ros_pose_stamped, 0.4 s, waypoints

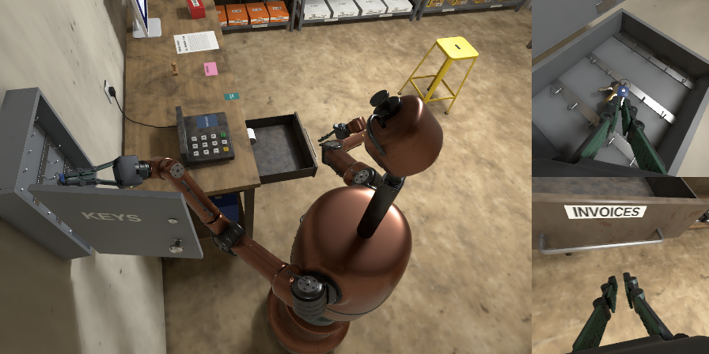R 410 -761 25, 59 22 -78, 67 -67 31, 16. L 779 388 766, 35 80 49, 68 -57 46, 8. Camera 103 526 1528, 26 -49 -84, -85 -53 5
right_pose: {position: {x: 0.4102, y: -0.7606, z: 0.0250}, orientation: {x: 0.853, y: 0.402, z: 0.332, w: 0.028}}
right_gripper: {position: 0.0158}
left_pose: {position: {x: 0.7786, y: 0.3878, z: 0.7663}, orientation: {x: -0.332, y: -0.383, z: -0.823, w: 0.259}}
left_gripper: {position: 0.0075}

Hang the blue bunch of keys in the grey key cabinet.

right_pose: {position: {x: 0.4103, y: -0.7604, z: 0.0252}, orientation: {x: 0.853, y: 0.402, z: 0.332, w: 0.028}}
left_pose: {position: {x: 0.7889, y: 0.3985, z: 0.7594}, orientation: {x: -0.333, y: -0.382, z: -0.822, w: 0.258}}
left_gripper: {position: 0.0001}
